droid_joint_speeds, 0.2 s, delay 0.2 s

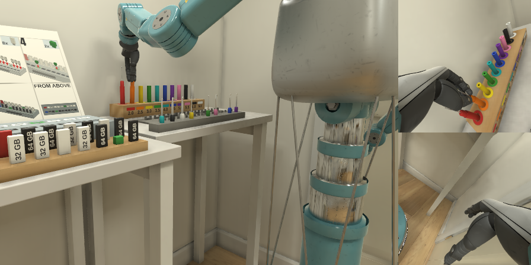R joints -33 12 -3 78 -7 -2 19, 151 -290 570, 1 0 -100, 100 1 1, 96, tips 15 -12 123, 21 106 124, 4 106 125. L joints 42 32 -14 80 42 -72 -8, 602 331 935, 2 -1 -100, -96 27 -3, 0, tips 15 -39 123, 24 -53 125, 7 -52 124. Torso joints 347. Base. Camera -417 802 962, 78 -59 -19, -60 -80 2

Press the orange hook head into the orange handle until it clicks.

[0.00, 0.00, 0.00, 0.00, 0.00, 0.00, 0.00, 0.00, 0.000, 0.000, 0.000, 0.000, 0.000, 0.000, 0.000, 0.000, 0.000, -0.01, 0.00, 0.00, -0.01, 0.00, 0.01, -0.01, 1.00, 0.000, 0.005, 0.007, -0.003, -0.008, 0.003, -0.006, 0.000, -0.002, 0.000, 0.000, 0.000, 0.00]
